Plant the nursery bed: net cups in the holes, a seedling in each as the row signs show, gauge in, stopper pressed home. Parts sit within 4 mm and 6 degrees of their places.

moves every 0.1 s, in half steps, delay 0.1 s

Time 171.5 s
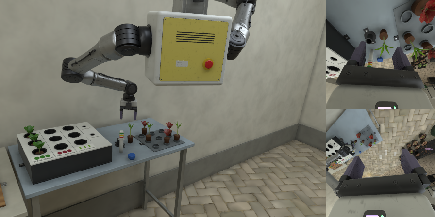C519 R545503669500600500596500528094e609473620 L460640601500600497600501507068e396566560

L572514572503496499500e572522560
L564518563503496499500e569520550
L552522550502496501500
L538524537
L520522520
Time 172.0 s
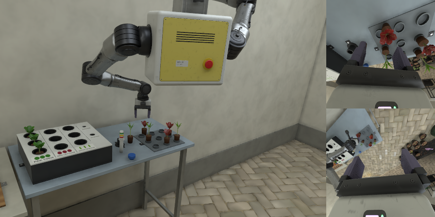C519 R545503669500600500596500528094e609473620 L478644619500600499599500511068e414572576

L508518507
L500512500
hold
hold
hold
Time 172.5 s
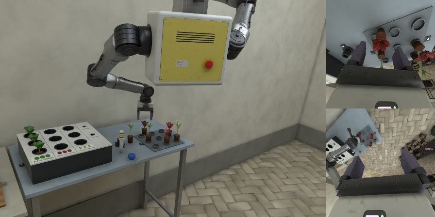C519 R545503669500600500596500528094e609473620 L481648622500600499599501511068e419574577

L500516500
L500534500
L501546498
L501548498501498498497
L500542500
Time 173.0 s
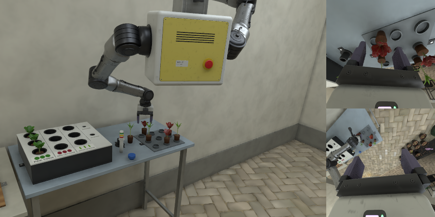C519 R545503669500600500596500528094e609473620 L480655622500600499599501511068e421577576

L500532500502500501500
L500518500502500501497
L500506500500500500500
L500500500500500500497
hold
